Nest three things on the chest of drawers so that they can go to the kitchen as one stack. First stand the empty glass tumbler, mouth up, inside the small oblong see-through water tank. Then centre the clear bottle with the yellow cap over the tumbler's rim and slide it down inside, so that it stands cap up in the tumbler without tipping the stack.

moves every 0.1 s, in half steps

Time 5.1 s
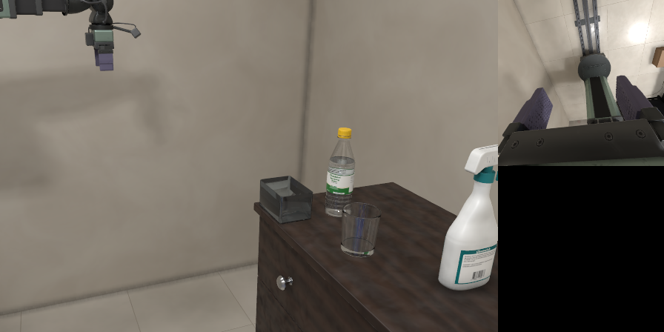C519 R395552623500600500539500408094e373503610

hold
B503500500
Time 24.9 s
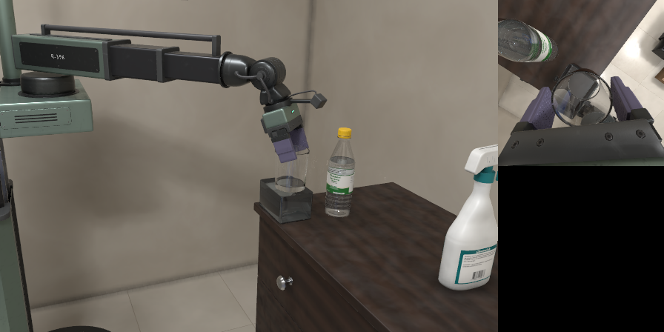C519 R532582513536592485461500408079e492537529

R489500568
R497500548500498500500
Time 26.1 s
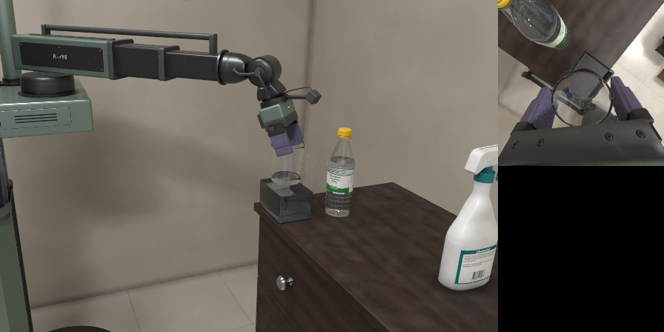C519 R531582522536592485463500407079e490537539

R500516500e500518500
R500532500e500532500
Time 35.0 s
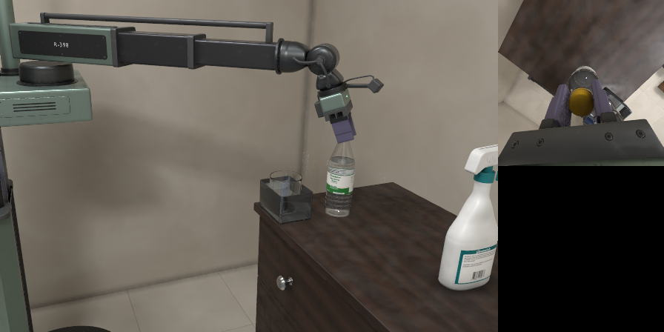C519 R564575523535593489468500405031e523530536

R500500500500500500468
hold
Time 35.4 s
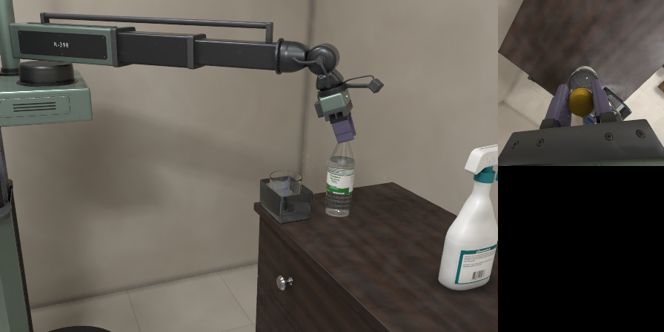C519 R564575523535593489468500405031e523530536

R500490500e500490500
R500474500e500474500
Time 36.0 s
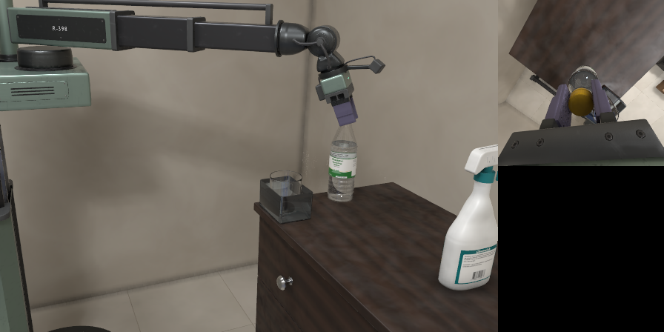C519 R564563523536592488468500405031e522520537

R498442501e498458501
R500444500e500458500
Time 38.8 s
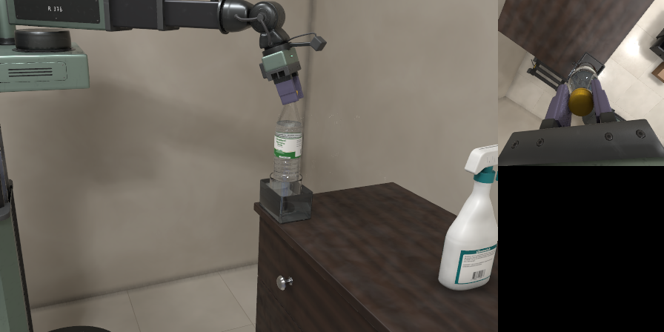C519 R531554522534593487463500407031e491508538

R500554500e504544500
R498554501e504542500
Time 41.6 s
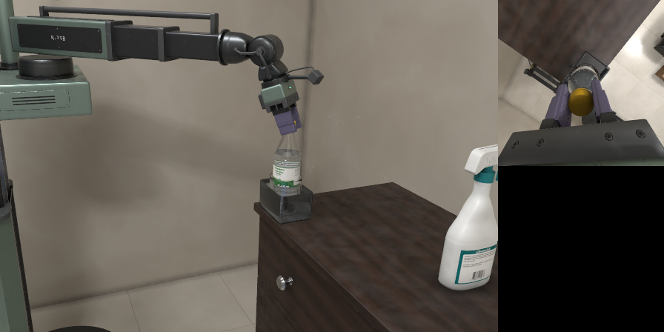C519 R530571522534593487463500407031e491525538

R500502500500500500540
R500500500500500500540
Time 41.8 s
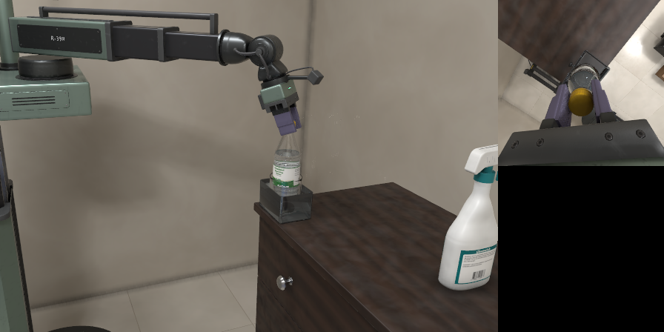C519 R530571522534593487463500407032e491526538

R500500500500500500540
R500500500500500500540
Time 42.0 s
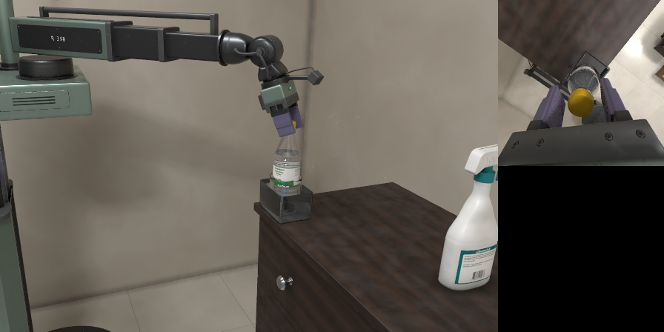C519 R530571522534593487463500407060e491526538

R500500500500500500540
hold
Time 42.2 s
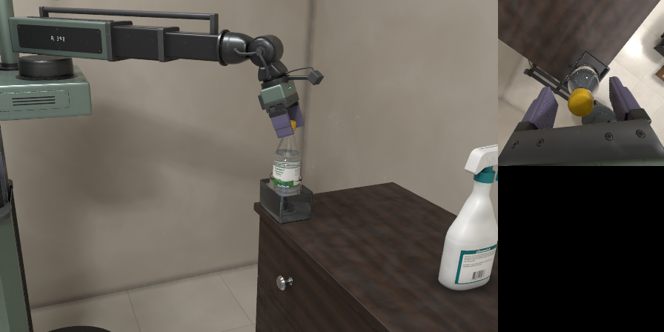C519 R530571522534593487463500407083e491526538

hold
hold
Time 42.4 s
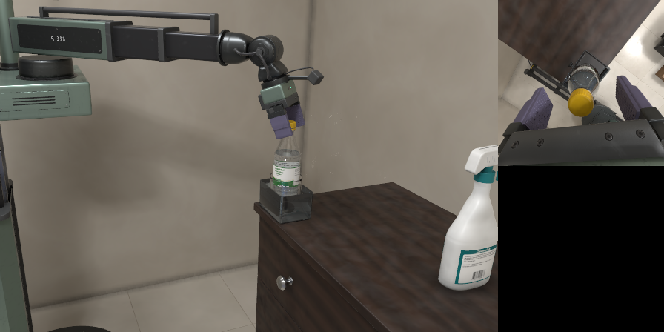C519 R530571522534593487463500407093e491526538

hold
R493500503
R476500509
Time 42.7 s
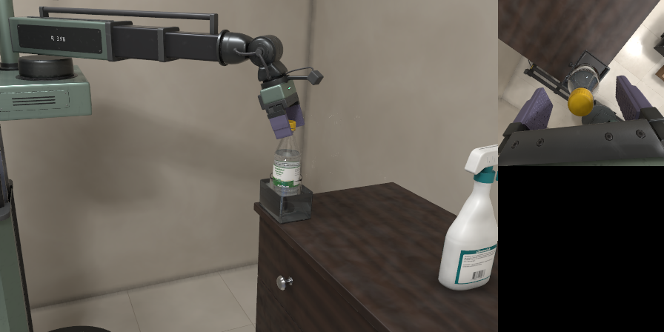C519 R530571522534593487463500407093e490526538

R453500518
R430500529
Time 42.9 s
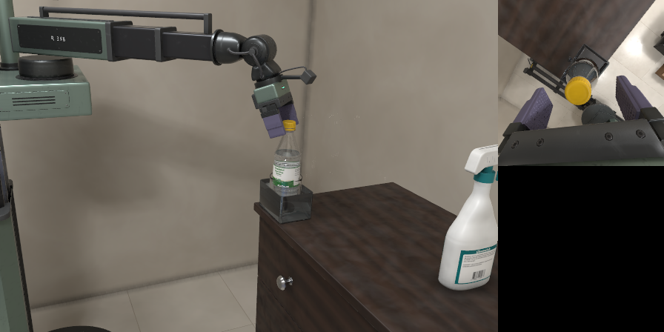C519 R525571524534593487463500407093e485526540

R413500537
R408500539
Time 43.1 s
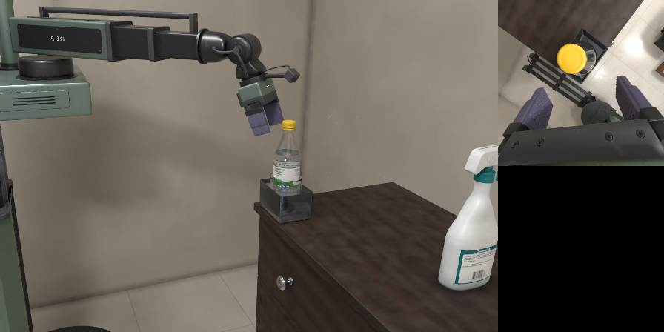C519 R515571528534593487463500407093e475526544

R416502533
R437502526
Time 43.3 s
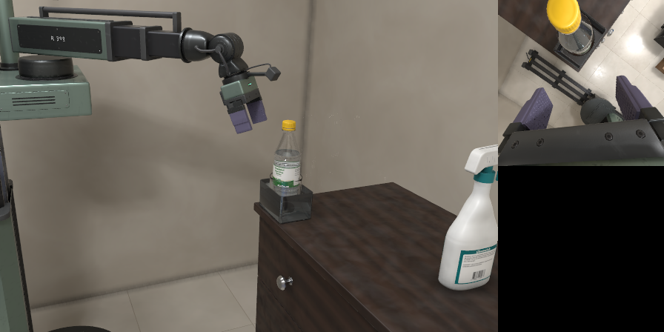C519 R506571532534593487463500407093e466526548

R459500517
R481500507
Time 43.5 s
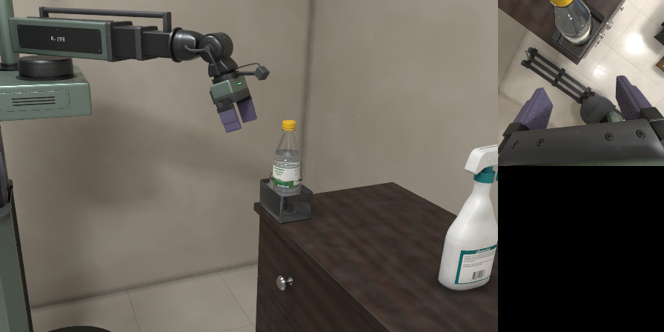C519 R501571534534593487463500407093e461526550

hold
hold
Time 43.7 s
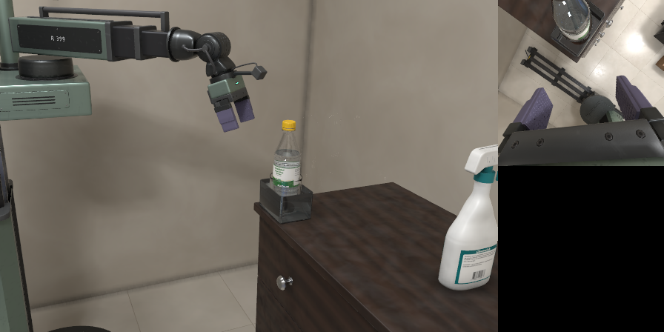C519 R500571534534593487463500407093e460526550

hold
hold
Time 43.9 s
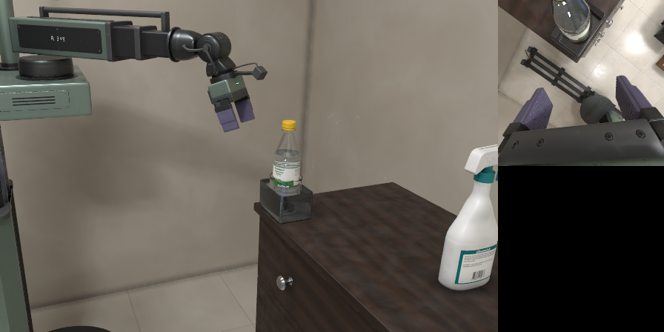C519 R500571534534593487463500407093e460526550

hold
hold
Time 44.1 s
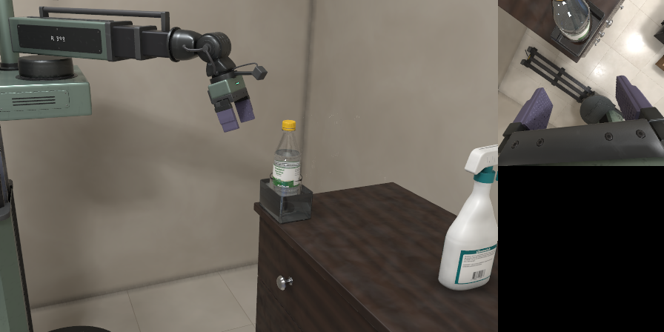C519 R500571534534593487463500407093e460526550

hold
hold
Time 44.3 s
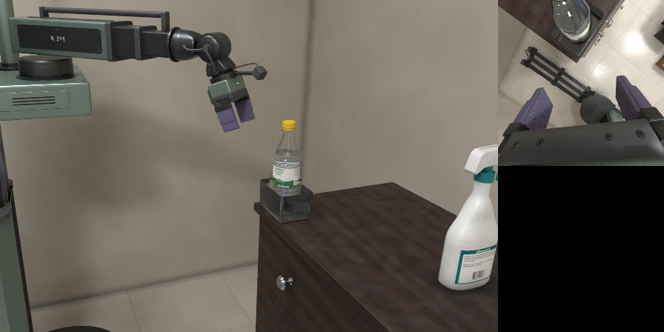C519 R500571534534593487463500407093e461526550

hold
hold
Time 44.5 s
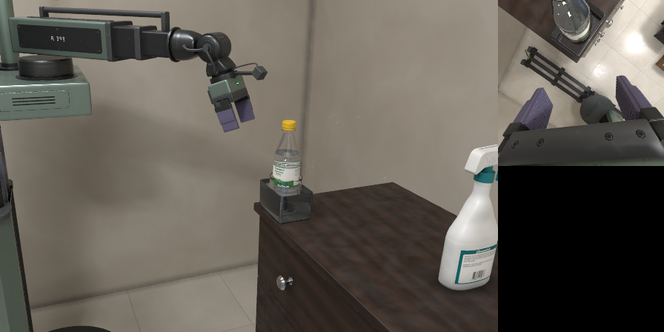C519 R500571534534593487463500407093e461526550

done
